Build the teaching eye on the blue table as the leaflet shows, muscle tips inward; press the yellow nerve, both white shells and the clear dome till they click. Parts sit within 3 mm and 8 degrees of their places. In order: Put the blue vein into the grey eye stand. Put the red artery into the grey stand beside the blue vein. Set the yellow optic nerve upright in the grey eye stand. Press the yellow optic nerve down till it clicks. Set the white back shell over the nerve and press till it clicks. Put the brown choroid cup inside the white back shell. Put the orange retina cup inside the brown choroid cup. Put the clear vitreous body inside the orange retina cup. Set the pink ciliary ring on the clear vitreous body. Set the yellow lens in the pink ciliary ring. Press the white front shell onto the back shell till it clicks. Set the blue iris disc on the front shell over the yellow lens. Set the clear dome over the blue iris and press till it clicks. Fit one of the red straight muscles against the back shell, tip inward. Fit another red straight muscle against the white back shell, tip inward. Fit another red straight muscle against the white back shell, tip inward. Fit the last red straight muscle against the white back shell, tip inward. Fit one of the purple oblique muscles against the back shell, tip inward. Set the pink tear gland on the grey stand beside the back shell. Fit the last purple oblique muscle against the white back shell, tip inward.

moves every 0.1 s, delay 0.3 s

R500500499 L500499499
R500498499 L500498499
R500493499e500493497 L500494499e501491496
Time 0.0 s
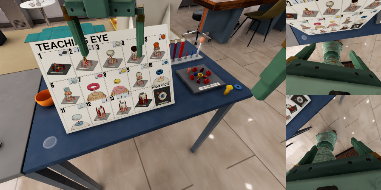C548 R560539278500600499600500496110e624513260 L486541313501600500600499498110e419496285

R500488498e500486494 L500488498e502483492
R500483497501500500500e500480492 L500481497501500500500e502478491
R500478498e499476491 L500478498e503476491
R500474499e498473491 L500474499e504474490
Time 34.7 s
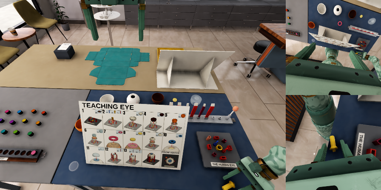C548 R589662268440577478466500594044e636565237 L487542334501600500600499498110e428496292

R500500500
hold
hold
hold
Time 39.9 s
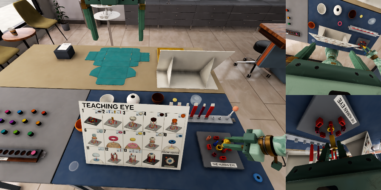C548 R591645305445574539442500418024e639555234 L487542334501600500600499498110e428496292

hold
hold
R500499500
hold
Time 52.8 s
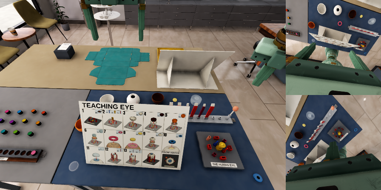C548 R593574325500600500579500438000e630531264 L487542334501600500600499498110e428496292

hold
hold
R500502500 L500502500
R500506500e500504501 L500506500e499506501
R500512500e500510501 L500512500e499513502
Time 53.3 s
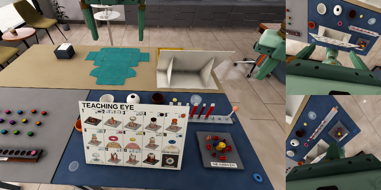C548 R593571326500600500580500440000e629528265 L487542334501600500600499498110e428496292

R500518500e501517502 L500518500e498519503
R500523500e502522502 L500523501e497522504
R500527500e502524502 L500527500e497523505
R500528500499500500500e502525502 L499527500e496524505
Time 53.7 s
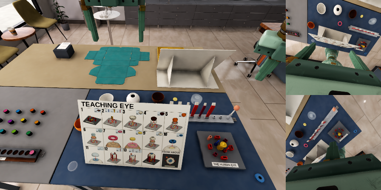C548 R593571325501600500580499440000e629527264 L487542334501600500600499498110e428495292

R500524500e502524503 L499524500e497523505
R499523500e502524502 L500522500499500500500e498521505
R499519499e502521501 L500519499e499518504
R500518499e503520501 L500518499e498518503
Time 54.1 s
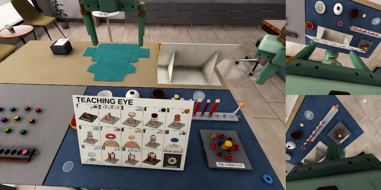C548 R593573323500600499580499440000e630527262 L487544331501600500600499498110e426496291

R500520499e503522502 L500520499e497520504
R500521500e503523502 L500521500e497520504
R500520500e503522502 L500520500e497519504
R500520499e503522502 L500520499e497519504
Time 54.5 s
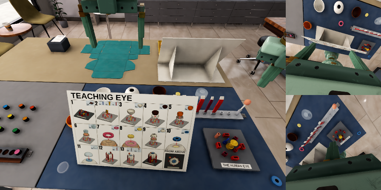C548 R593573320501600499580499440000e630528260 L487544328501600499600499498110e425495290

R499520499e503523502 L500520499e497519504
R500520499e503523502 L500520499e497519504
R500519500e503523502 L500519499e496518504
R500517499e503521502 L500517498e497516503
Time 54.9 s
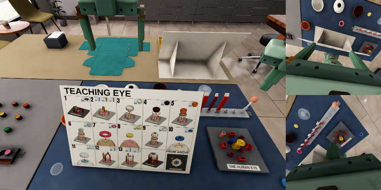C548 R593573316501600499580499440000e631528257 L487544325501600499600499498110e424494288

R499513499e503520502 L500512498501500500500e498514502
R499507498501500500500e502515501 L500507498e498510500
hold
hold
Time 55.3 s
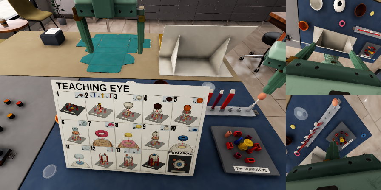C548 R593572312501600499580499440000e633529255 L486543321501600499600499498110e423493286

R500500499
hold
hold
L493506506
